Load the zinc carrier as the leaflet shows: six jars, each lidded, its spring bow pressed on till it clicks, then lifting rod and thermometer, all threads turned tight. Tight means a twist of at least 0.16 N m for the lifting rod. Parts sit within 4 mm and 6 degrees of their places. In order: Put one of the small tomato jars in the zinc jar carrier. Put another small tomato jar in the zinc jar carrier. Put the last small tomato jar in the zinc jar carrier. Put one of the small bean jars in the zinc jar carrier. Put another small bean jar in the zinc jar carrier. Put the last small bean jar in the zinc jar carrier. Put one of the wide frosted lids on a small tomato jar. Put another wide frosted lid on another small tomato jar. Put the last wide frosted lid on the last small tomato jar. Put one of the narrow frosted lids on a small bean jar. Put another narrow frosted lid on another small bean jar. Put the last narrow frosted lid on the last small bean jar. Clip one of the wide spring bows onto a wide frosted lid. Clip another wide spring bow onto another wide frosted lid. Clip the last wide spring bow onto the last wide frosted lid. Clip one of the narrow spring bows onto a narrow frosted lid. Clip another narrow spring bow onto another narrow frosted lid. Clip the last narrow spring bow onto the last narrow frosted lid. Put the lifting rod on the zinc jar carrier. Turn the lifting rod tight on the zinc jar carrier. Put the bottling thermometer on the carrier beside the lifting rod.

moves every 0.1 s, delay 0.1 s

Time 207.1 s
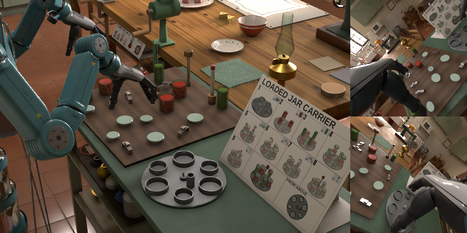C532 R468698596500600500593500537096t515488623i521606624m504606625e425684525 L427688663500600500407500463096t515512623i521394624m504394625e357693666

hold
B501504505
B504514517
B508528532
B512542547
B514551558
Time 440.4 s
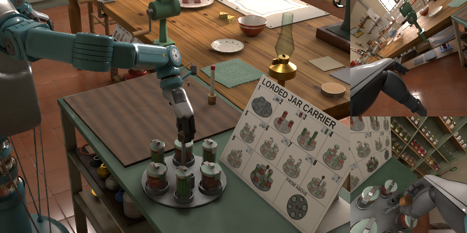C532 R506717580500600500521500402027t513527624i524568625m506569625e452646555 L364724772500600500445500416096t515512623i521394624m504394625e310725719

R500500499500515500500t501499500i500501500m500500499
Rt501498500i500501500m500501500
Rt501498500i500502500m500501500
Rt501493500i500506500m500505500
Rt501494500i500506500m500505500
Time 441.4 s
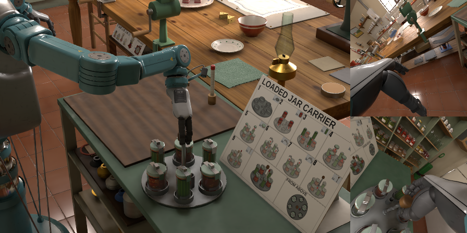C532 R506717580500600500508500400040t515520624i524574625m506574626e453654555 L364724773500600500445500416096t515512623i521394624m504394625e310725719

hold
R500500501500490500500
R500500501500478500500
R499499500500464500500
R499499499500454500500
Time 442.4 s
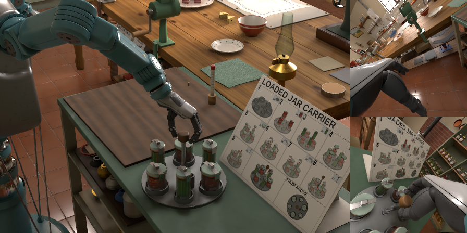C532 R505717580500600500594500465039t515520624i524574625m506574626e442620555 L364724773500600500445500416096t515512623i521394624m504394625e310725718

R501500500500449500500t500505500m500494499
R501499500500458500500t500506500i500494500m500495500
R500500500501471500500t500506499i499496499m500497499
R500500500501494500500t502518495i498491497m500492497
R500500501501516500500t503531488i498485495m500486494
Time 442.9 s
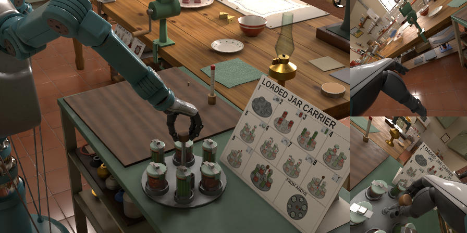C532 R505717579500600499594500534028t515525625i524569626m506568625e438615555 L364724773500600500445500416096t515512623i521394624m504394625e310725718

R501500502500535500500t503531488i498483495m500485494
R501500501500546500500e504508498
R501499501500552500500t504529489
R501499501500553500500t504526490i498486496m499487495
R502500501500553500500t504522492i498489497m499490496
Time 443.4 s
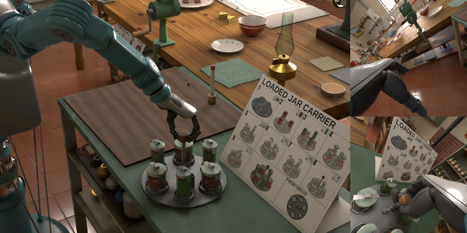C532 R505717579500600500594500465025t514527624i524567625m507566625e439618554 L364724773500600500445500416096t515512623i521394624m504394625e310725718

R502500501500554499500t504519495i498491498m499492498
R502499501500554499500t504516496i498493499m500494498e525544504
R502500501500552500500t503512498i499495499m500495499
R502500501500543500500t501504499i500498499m500498499
R502500500500530500500t501500500i501500500m500500499
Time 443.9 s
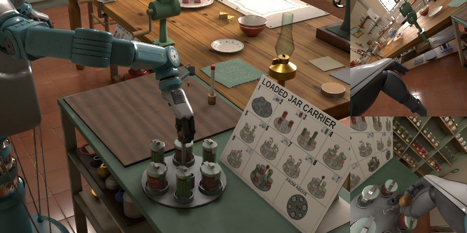C532 R506717580500600500523500403027t513526624i524568625m506567625e452644555 L364724772500600500445500416096t515512623i521394624m504394625e310725718

R501500500500507500500t501499500i500501500m500501500
R500500500500485500500t501499500i500502500m500501500
R500499500500466499500t501498500i500503500m500501500
R499500500500454500500t500494500i500505500m500505500
R499500499500449500500t501495500i500503500m501505500
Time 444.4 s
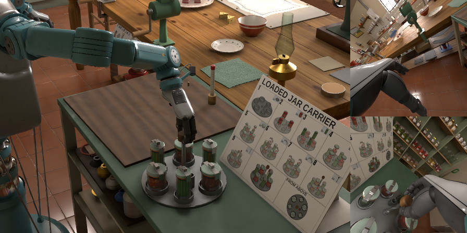C532 R506717580500600500545500411032t514523624i524570625m505570625e451638556 L364724773500600500445500416096t515512623i521394624m504394625e310725718

R499500499500448500500t501497500i500502500
R499499500501448500500m501501500
R499499500501448500500t501504500i500497500m500497500e480474499
R500499500500447500500t501506500i500495500m500495500
R500500500500449500500m500495500
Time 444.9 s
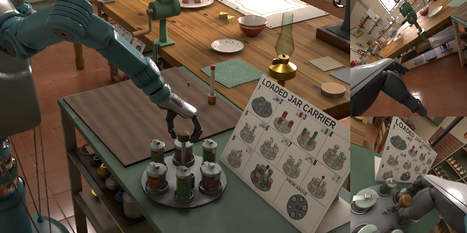C532 R505717579500600500598500483036t515521624i524572625m506572625e440618555 L364724773500600500445500416096t515512623i521394624m504394625e310725718

R501500500501458500500t500504500i500495500m500495500
R500500500501471500500t499500500i500499500m500499500
R500500500500494500500t501516496i498491498m500493498
R500500501500516500500t503532488i497484495m499486494
R501500501501535500500t504537484i497480493m499483492
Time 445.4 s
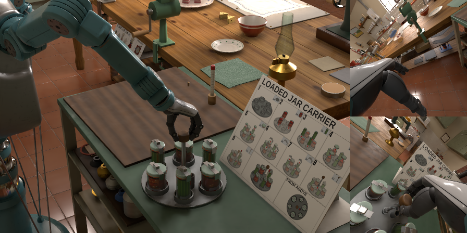C532 R505717579500600499596500529026t515527624i524569626m506568625e438615555 L364724773500600500445500416096t515512623i521394624m504394625e310725718

R501500501501546500500t504531488i498483495m499486494e504508497
R501499501500551500500t504529489i498483495m500486495
R502500501499553500500t505528490m500487495
R502500501500554500500t504523492i498487496m500489496
R502500501500553500500t504518495i498490498m500492498
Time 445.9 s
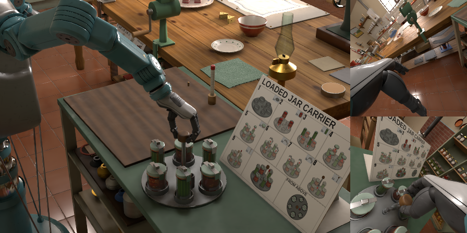C532 R505717580500600500586500448025t513527624i524567625m506566625e441621554 L364724773500600500445500416096t515512623i521394624m504394625e310725718

R502500501500553500500t504514496i499492498m500494498
R502500501499551499500t503509498i499495499m500496499e523554504
R502500501499543499500t501504499i500498499m500498499
R501500500500532500500t501500500i500501500m500500499
R501500499501518500500t501499500i500501500m500500499
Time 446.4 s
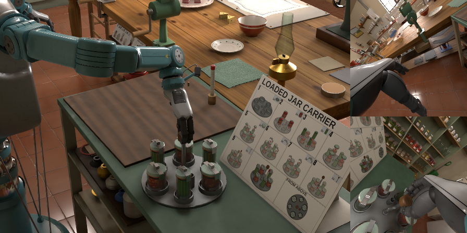C532 R506717580500600500518500402027t512526624i524568625m506568625e452644556 L364724772500600500445500416096t515512623i521394624m504394625e310725718

R500500499500507500500t501498500i500502500m500501500
Rt501498500i500502500m500501500
Rt501494500i500506500m500505500
Rt502495500i500504500m500506500
R500501500500499500500t502497500m500503500
